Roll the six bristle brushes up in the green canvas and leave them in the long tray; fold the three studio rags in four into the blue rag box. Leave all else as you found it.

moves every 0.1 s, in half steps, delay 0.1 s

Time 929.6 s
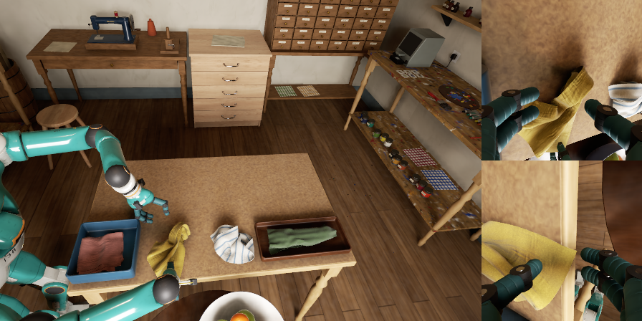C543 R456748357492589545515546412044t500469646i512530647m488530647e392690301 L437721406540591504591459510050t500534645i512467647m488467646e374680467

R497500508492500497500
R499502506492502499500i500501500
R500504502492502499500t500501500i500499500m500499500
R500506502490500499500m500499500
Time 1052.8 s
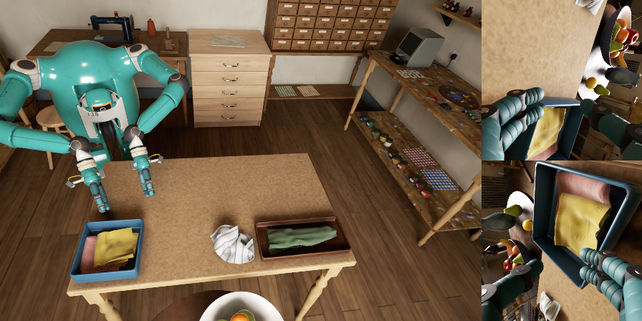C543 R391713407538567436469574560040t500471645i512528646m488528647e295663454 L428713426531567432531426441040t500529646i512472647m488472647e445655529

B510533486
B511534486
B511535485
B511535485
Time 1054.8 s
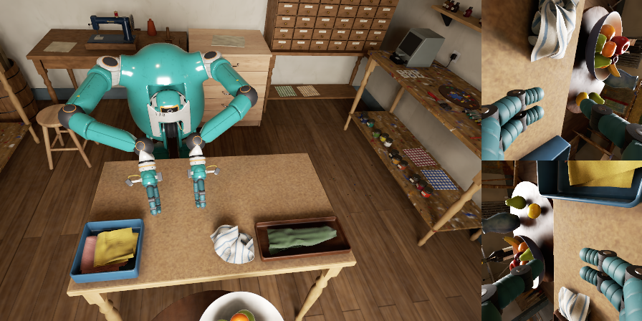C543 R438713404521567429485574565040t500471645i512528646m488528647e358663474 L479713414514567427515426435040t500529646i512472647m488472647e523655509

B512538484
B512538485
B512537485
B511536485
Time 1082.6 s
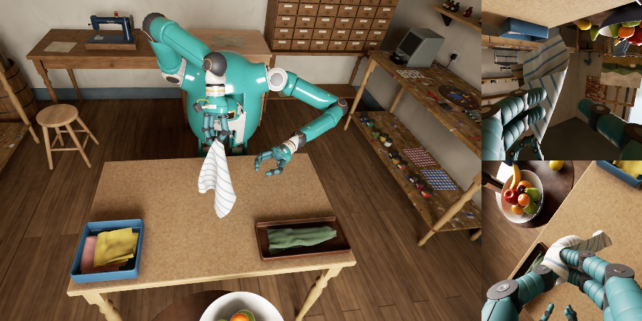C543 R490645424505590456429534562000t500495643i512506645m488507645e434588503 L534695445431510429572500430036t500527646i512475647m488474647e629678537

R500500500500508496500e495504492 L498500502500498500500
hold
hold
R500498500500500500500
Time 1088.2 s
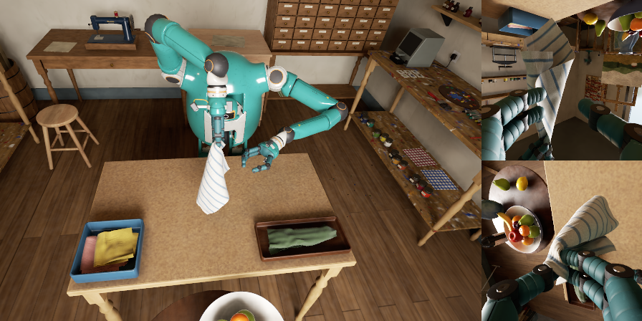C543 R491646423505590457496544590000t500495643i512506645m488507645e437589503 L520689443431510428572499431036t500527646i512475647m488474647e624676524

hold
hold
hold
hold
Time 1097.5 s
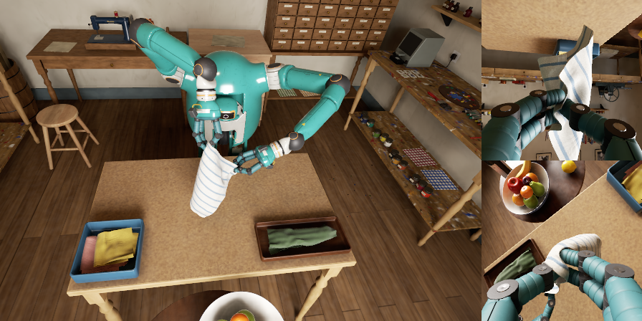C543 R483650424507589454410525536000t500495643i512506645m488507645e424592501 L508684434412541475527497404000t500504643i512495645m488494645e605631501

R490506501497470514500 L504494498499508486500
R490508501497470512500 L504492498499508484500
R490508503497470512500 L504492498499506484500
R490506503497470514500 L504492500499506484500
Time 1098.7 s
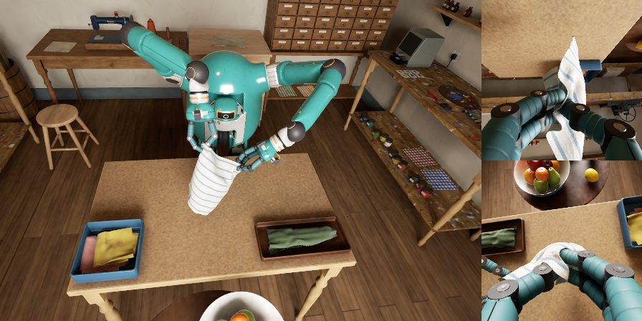C543 R479653425509588454400507493000t500495643i512506645m488507645e416595500 L511681433422560481516490402000t500504643i512495644m488494645e596617501

hold
R500500500500498502500
R498504502498488506500 L500496500498500494500
R494506504497478510500 L502494500497502486500
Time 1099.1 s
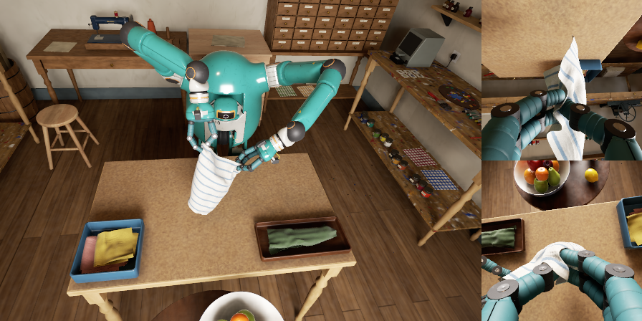C543 R479653425509588454401505489000t500495643i512506645m488507645e415595500 L511681433423561481516489402000t500504643i512495644m488494645e595616501

R490508503495472514500 L500492502495502482500
R488510503495470514500 L502492502495500482500
R490510503497470514500e488502503 L502492502495500482500
R490510503497472514500 L502490502495500484500
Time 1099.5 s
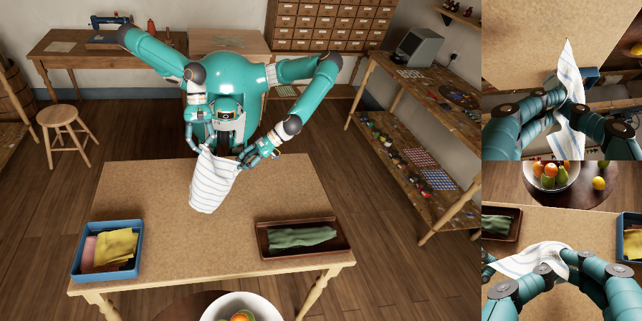C543 R477655426510588453404495471000t500495643i512506645m488507645e413596500 L512680433431569479514484402000t500504643i512495644m488494645e591610502

R490510505495472514500 L502490502495500484500
R490512505497472514500 L502494502495498482500
R490510503497472514500 L500492502495498482500
R490510503495472514500 L500490502493498482500
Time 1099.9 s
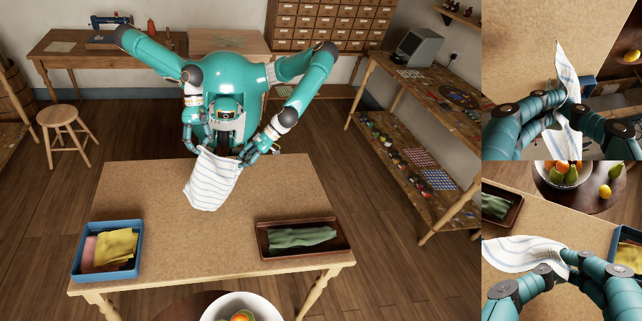C543 R474657427510588453415483450000t500495643i512506645m488507645e409598500 L512677434442577475512478403000t500504643i512496644m488494645e583600505

R492510504495472514500 L500492502493498482500
R492510504495472514500 L500490502493496484500
R492510504495474514500 L500492504495496484500e469474512
R490510505495474514500 L498492502495496484500e469476512
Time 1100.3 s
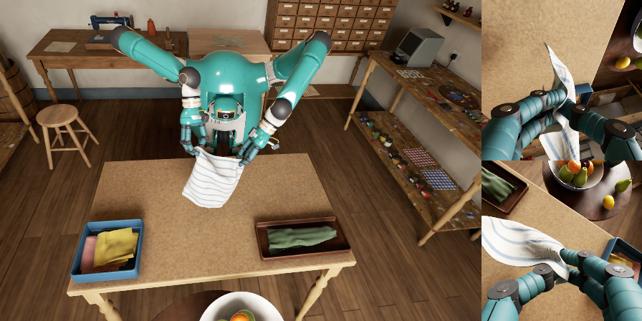C543 R473660428511587453428474436000t500495643i512506645m488507645e407599500 L513676434451582470511472405000t500504643i512496644m488494645e578595508

R492510505495472514500 L498494502495494484500e465474514
R492508504495472514500 L498490504493494484500
R490514503497474514500 L498494504493494484500
R492512504497474514500e492502504 L496492502493494484500e459478516
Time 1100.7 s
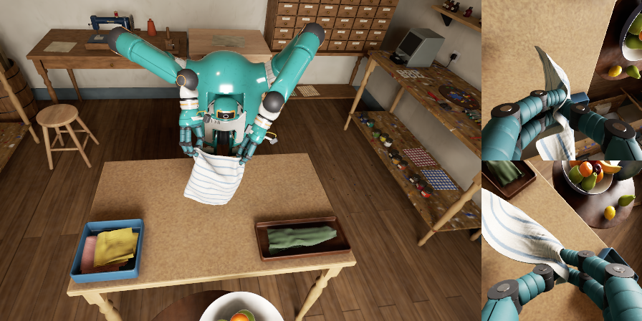C543 R471662428511587452446465424000t500495643i512506645m488507645e404600501 L513674434462586464511466407000t500504643i512496644m488494645e570589511

R492512504495474514500 L496494504495494484500e463482514
R492510505495472514500 L498494504495494484500
R492514505497474514500 L498494504495494484500
R492508504495474514500 L496488504493494486500e463482520
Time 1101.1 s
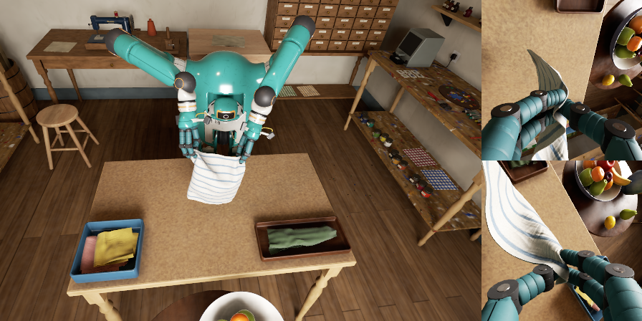C543 R469665429512587452468457415000t500496643i512506645m488507645e401602501 L513672435476588458511460409000t500504643i512496644m488494645e559584515

R492512504495474514500 L498492504495494486500i500511495e469488514
R494512504495474514500 L498494504495492486500e467492510
R494512504497472514500 L498496504495492484500
R492512504497472514500 L496494504495494484500e465492512
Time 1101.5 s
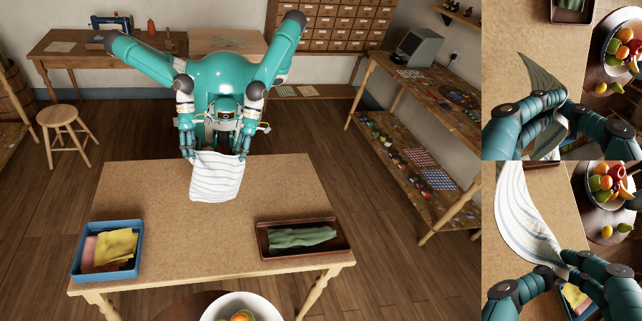C543 R468667430512587451488453413000t500496643i512506645m488507645e400603501 L513671435486588454511455411000t500504643i512496644m488494645e554582518

R492512504495474514500 L496492504495494484500e469492514
R494510504495476512500 L498494504495494486500e471494512
R496510504498484508500 L502500504496496492500
hold
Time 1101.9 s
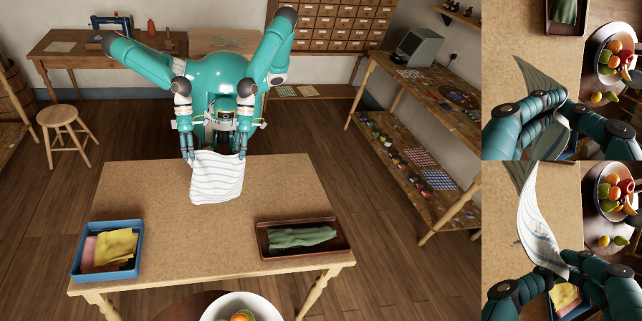C543 R466669431513586451510450414000t500496643i512506645m488507645e397604501 L512669436498586450510450414000t500504643i512496644m488494645e546580521

L500500500
hold
hold
hold
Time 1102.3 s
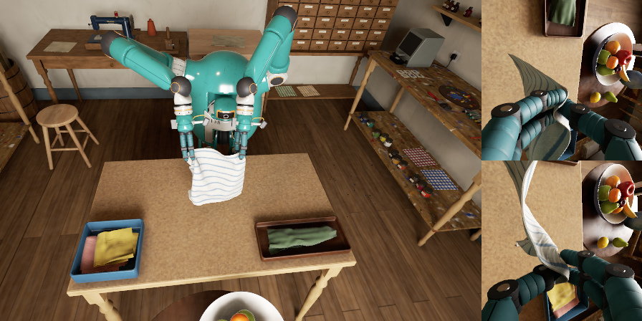C543 R466669431513586451510450414000t500496643i512506645m488507645e397604501 L512669436498586450510450414000t500504643i512496644m488494645e545580521

hold
hold
hold
hold
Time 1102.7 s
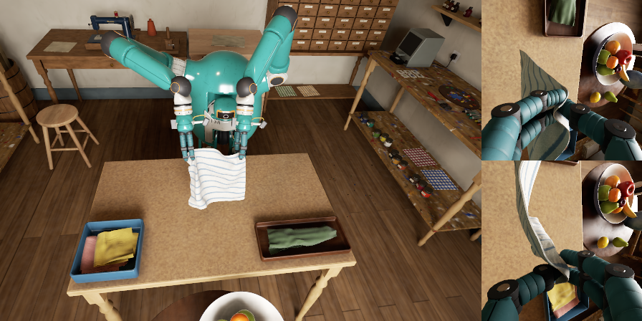C543 R466669431513586451510450414000t500496643i512506645m488507645e397604501 L512669436498586450510450414000t500504643i512496644m488494645e545580521

hold
Le510502495
Le531508484
Le548514475
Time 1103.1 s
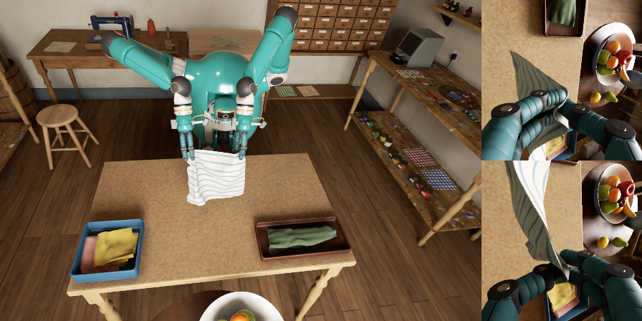C543 R466669431513586451510450414000t500496643i512506645m488507645e397604502 L512669436498586449509450414000t500504643i512496644m488494645e548581520

L502502500e554516475
Le556522471
L500500500e556528467
L502498500e556532467
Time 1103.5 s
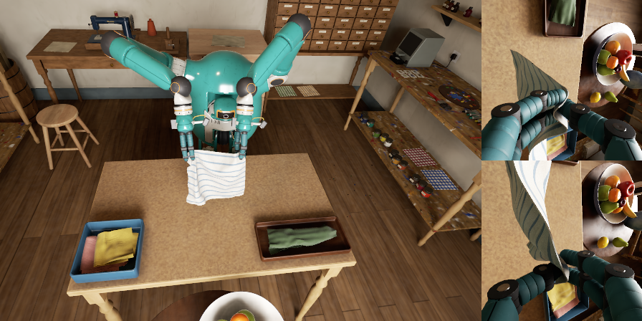C543 R466669431513586451510450414000t500496643i512506645m488507645e397604501 L512669436498586450509450414000t500504643i512496644m488494645e557584515

L502498500e554534467
Re500502498 Le552542465
Le552550463
L500498498e548552465
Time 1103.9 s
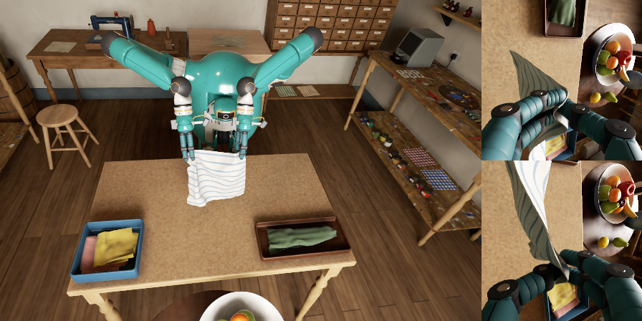C543 R466670431513586451510450414000t500496643i512506645m488507645e397604501 L512670436498587450509450414000t500504643i512496644m488494645e569592508

L502496498e538550468
Le536560462
L500498498500498500500e532558468
Le526560468
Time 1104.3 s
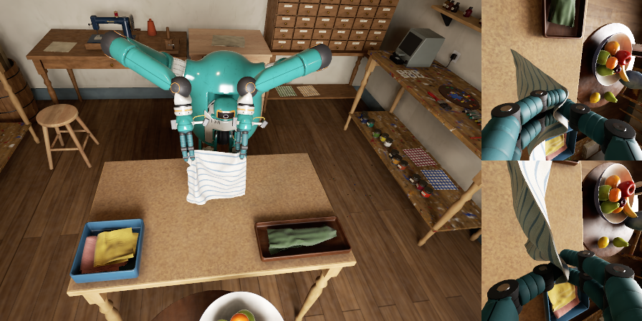C543 R466669431513586451510450414000t500496643i512506645m488507645e397604501 L512669436498587450509450414000t500504643i512496644m488494645e578603500

L502500500e524564469
Le520568469
L502496500498500500500e514560475
Le507540482
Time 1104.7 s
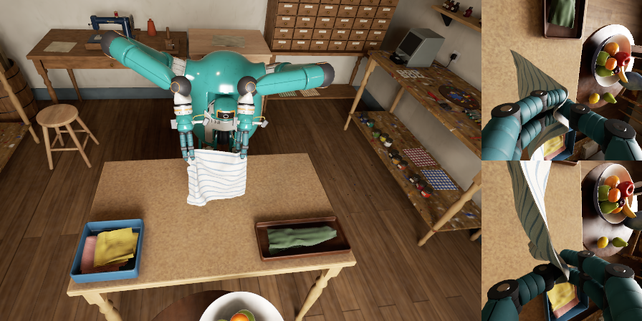C543 R466669431513586451510450414000t500496643i512506645m488507645e397604502 L513669436499587450510450414000t500504643i512496644m488494645e583617493

hold
hold
L498500500
hold
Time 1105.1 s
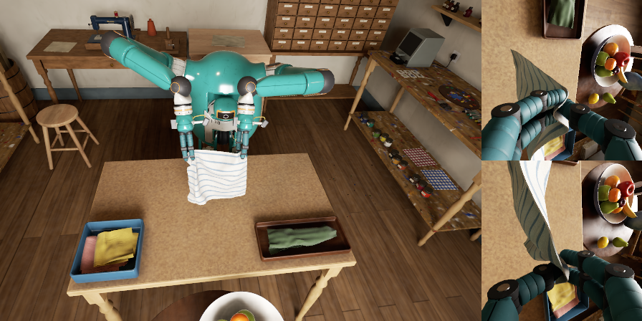C543 R466669431513586451510450414000t500496643i512506645m488507645e397604501 L512669436499586449510450414000t500504643i512496644m488494645e584622491

hold
hold
B500498500
B499495500
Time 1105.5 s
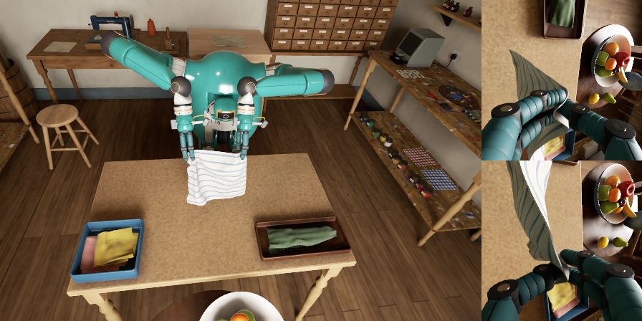C543 R466669431513586451510450414000t500496643i512506645m488507645e397604501 L512669436499586450510450414000t500504643i512496644m488494645e584622491

B498492501
B498489501
B498486501
B497483501
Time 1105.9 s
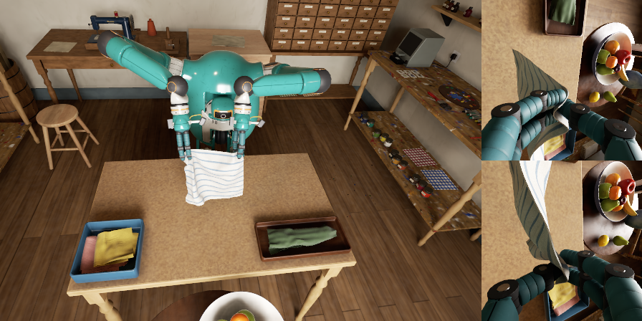C543 R462669432513586451510450414000t500496643i512506645m488507645e394604502 L509669437499586450510450414000t500504643i512496644m488494645e581622492

B496481502
B496479502
B496476502
B495474502
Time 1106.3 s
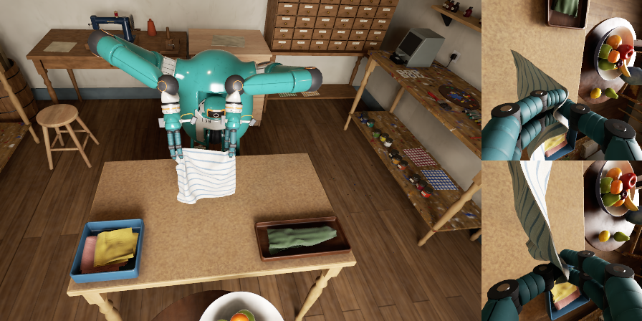C543 R453669433513586451511450414000t500496643i512506645m488507645e384604502 L500669438499586449511450414000t500504643i512496644m488494645e570622493

B495472502
B495470502
B494468502
B494466502
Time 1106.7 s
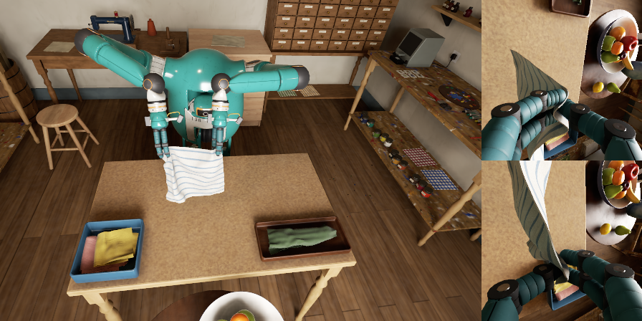C543 R443669434513586451511450414000t500496643i512506645m488507645e375604503 L489669440499586450511450414000t500504643i512496644m488494645e561622495

B494465503
B494464503
B493462503
B493461503
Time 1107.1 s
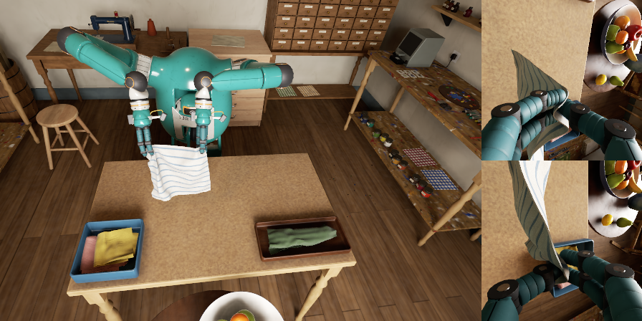C543 R428669435514586451512450414000t500496643i512506645m488507645e360604504 L474669441500586450512450414000t500504643i512496644m488494645e547622498

B493461503
B493461503
B493460503
B493460503
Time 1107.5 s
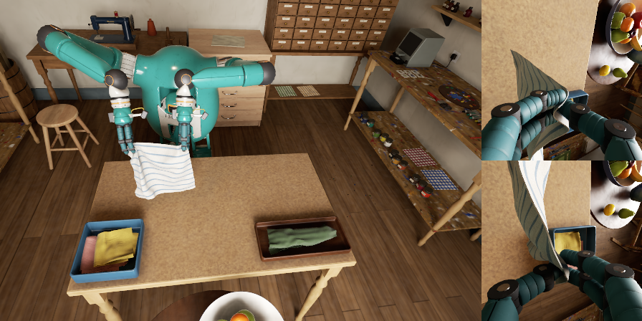C543 R412669437514586452512450414000t500496643i512506645m488507645e343604505 L458669444500586450512450414000t500504643i512496644m488494645e530622500

B493461503
B493461503
B493461503
B493462503
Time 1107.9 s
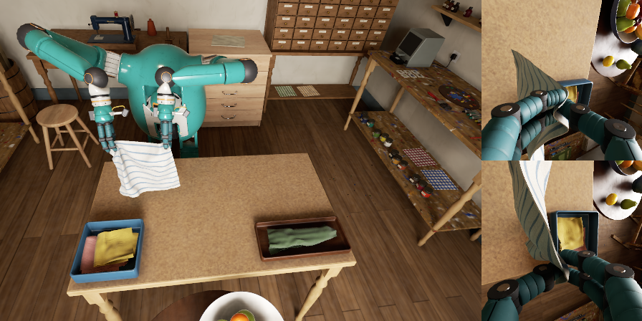C543 R396669439515586452513450414000t500496643i512506645m488507645e326604506 L442669446501586450513450414000t500504643i512496644m488494645e513622503

B493463503
B493465502
B494466502
B494467503
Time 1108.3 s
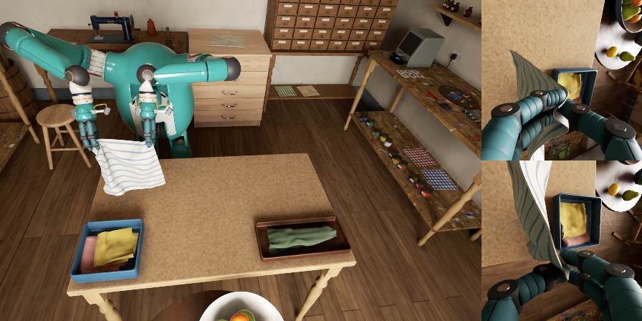C543 R381669440515586452514450415000t500496643i512506645m488507645e311604507 L427669447501586450514450415000t500504643i512496644m488494645e498622505

B495469503
B495471502
B495473502
B495476502
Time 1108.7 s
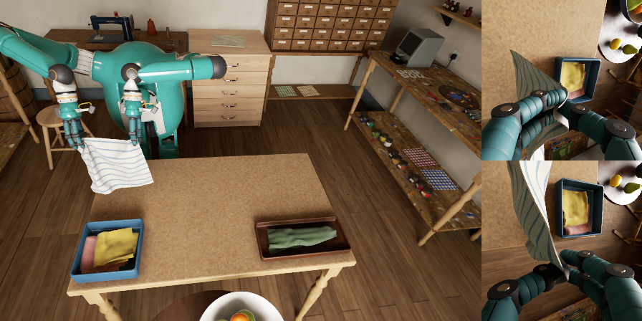C543 R368669441515586452515450415000t500496643i512506645m488507645e297604507 L414669448502586450514450415000t500504643i512496644m488494645e484622507

B496478502
B497480501
B497483501
B497486501
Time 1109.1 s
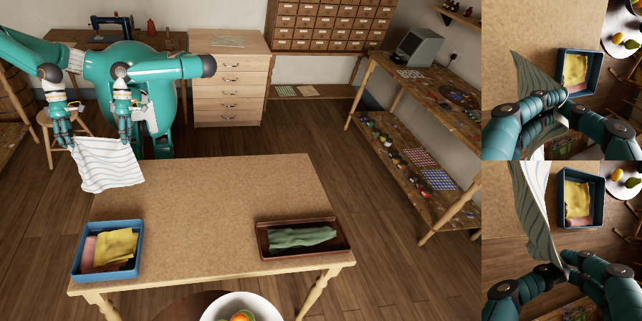C543 R359669442516586452515450415000t500496643i512506645m488507645e288604508 L406669449502586450515450415000t500504643i512496644m488494645e475622508

B498489501
B499491501
B499494500
hold
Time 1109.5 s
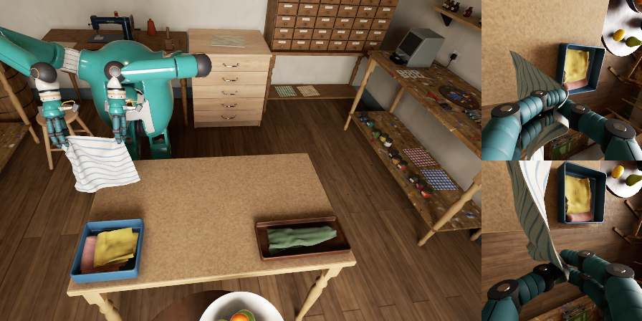C543 R355669442516586452515450415000t500496643i512506645m488507645e282604508 L401669450502586450515450415000t500504643i512496644m488494645e469622509

hold
hold
hold
hold
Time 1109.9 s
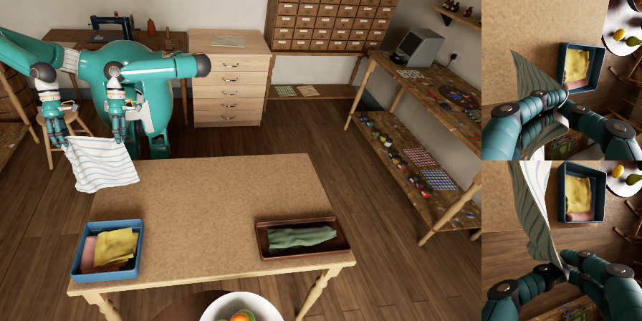C543 R355669442516586452515450415000t500496643i512506645m488507645e282604508 L401669450502586450515450415000t500504643i512496644m488494645e469622509

hold
hold
E500511
E500533
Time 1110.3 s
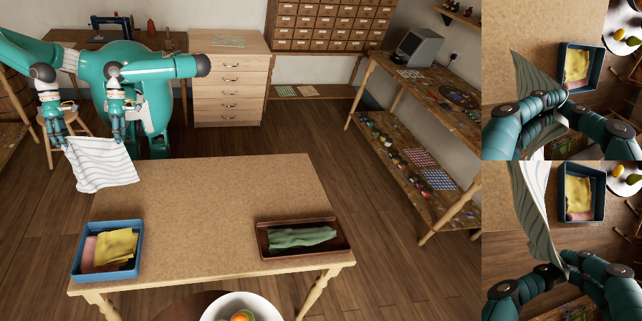C543 R355669442516586452515450415000t500496643i512506645m488507645e282604508 L401669450502586450515450415000t500504643i512496644m488494645e469622509

E500553
E500557
E500541
hold
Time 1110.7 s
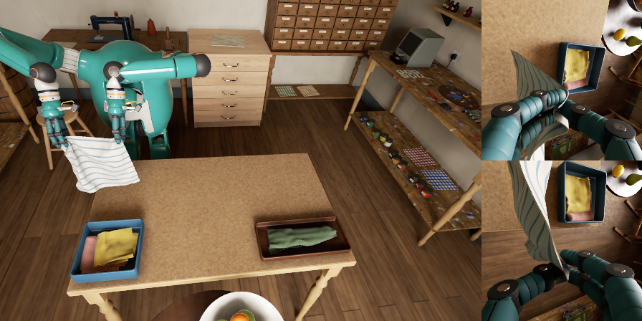C543 R355669442516586452515450415000t500496643i512506645m488507645e282604508 L401669450502586450515450415000t500504643i512496644m488494645e469622509

hold
hold
hold
hold
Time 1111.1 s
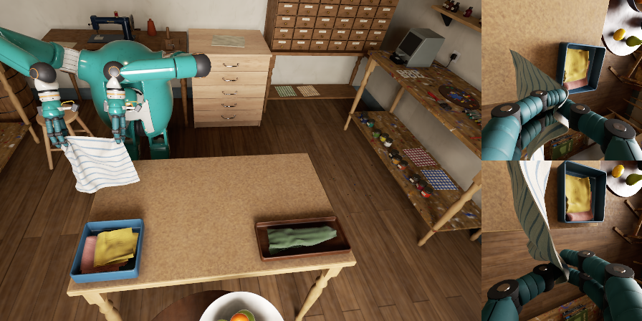C543 R355669442516586452515450415000t500496643i512506645m488507645e282604508 L401669450502586450515450415000t500504643i512496644m488494645e469622509

hold
R502502502500504498500 L502502500
R501504504500508496500 L504504502
R503504504502510496500 L508504503500502500500
R503504504503512494500 L510504503
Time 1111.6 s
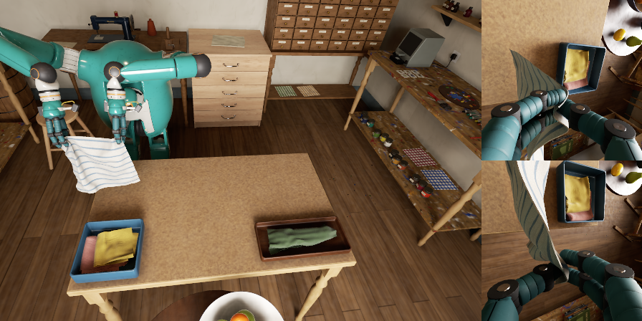C543 R355670442516586452512450414000t500496643i512506645m488507645e282604508 L401670450502586450515450415000t500504643i512496644m488494645e469622509

R505506507503514494500 L510506503500502500500
R505508507503516492500 L510508503500502500500
R505508507503516492500 L510508503500504500500
R505508507503516492500 L510508503
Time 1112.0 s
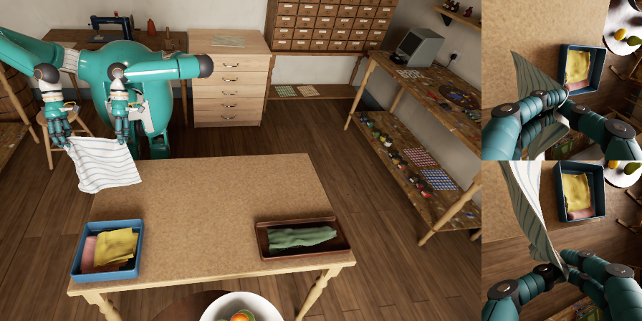C543 R356671444515586452499452413000t500496643i512506645m488507645e283604507 L404671451501586450513450414000t500504643i512496644m488494645e473623510

R505508507501518492500 L512506503500502500500
R505506507501518492500 L512506503500502500500
R505506507503516494500 L509508505500502500500
R505506507503514494500 L507508505500502500500
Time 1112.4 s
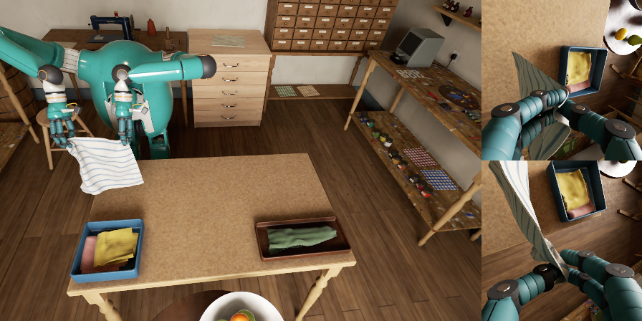C543 R357673445514586451485453413000t500496643i512506645m488507645e285603507 L406673451500586450512450414000t500504643i512496644m488494645e475624511

R503506506503512494500 L508506503500502500500
R503506504501512494500 L508504501500502500500
R503504504501510494500 L506504501500502500500
R503502504500508496500 L506504501
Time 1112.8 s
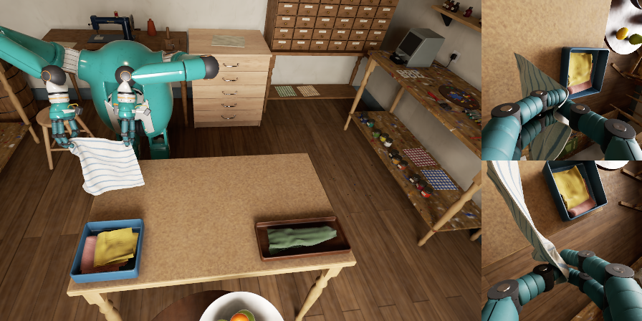C543 R358674446513586451476455414000t500496643i512506645m488507645e285603507 L407674452499586450511450414000t500504643i512496644m488494645e477625512

hold
R500502500
hold
hold
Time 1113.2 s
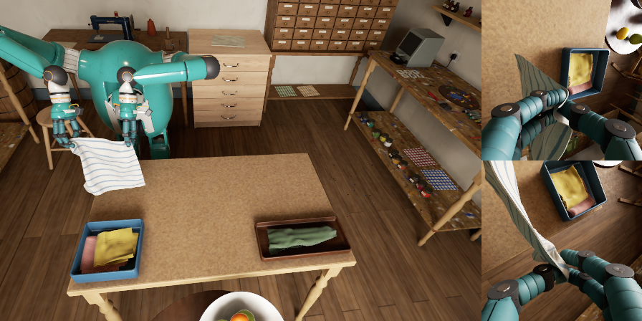C543 R359674447513586451472456415000t500496643i512506645m488507645e286603507 L408674452499586450510450414000t500504643i512496644m488494645e477625513

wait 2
R500502500500500504500 L500502502
R500506500501502508500 L500504500
R500508500501502512500e524486499 L500508500500502500500
R500508500499502512500e529488497 L502508500500502502500
